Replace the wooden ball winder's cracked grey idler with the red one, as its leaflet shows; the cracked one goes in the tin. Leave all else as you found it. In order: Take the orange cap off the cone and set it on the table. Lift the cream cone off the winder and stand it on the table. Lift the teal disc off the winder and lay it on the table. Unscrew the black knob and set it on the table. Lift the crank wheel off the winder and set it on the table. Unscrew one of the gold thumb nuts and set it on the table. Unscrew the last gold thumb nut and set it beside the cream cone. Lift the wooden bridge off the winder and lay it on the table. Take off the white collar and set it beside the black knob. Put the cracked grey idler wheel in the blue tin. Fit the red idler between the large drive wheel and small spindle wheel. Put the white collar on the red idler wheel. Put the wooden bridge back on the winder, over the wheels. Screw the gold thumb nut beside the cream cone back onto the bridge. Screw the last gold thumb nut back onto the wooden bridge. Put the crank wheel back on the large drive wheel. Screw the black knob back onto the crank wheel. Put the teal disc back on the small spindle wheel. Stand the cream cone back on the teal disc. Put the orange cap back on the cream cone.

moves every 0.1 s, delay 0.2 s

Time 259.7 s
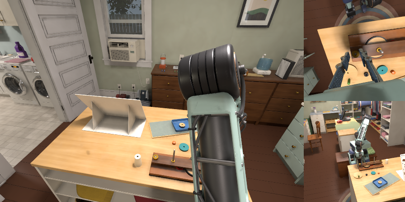C531 R574650358500600500400500502038e524523313

R500500499500476500500
R500500500500461500500
R500501500499450500500
R500500500499445501500
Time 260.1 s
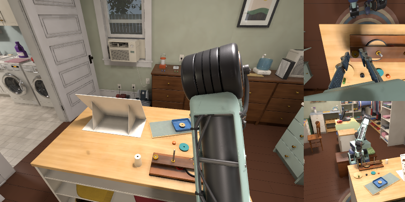C531 R574650358500600501401500483038e526522312

R500500500500443501500
R500500500500444500500
R499500500500445500500
R499500500500445501500
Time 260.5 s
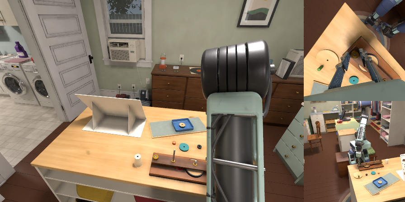C531 R574650358500600500445500417038e533520309

R500500500500444501500
R500500500500443501500
R500500500500444501500
R500500500500445500500
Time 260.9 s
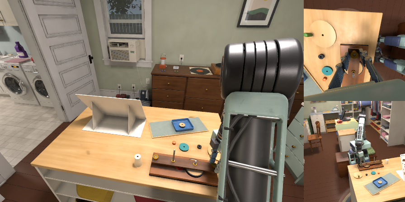C531 R574650358500600500537500407038e541518305

R499500500500444500500
R499500500500444501500
R500500500500445501500
R500500500500444500500
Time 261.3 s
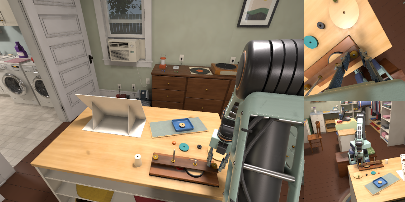C531 R574650358501600500590499457038e545518303

R500500500500444500500
R500500500500444501500
R500500500500445501500
R500500500501445500500
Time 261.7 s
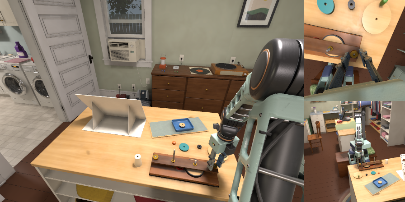C531 R574650358500600500587500550038e552518301

R499500500501443500500
R500500500500445501500
R500500500500445501500
R500500500500444500500
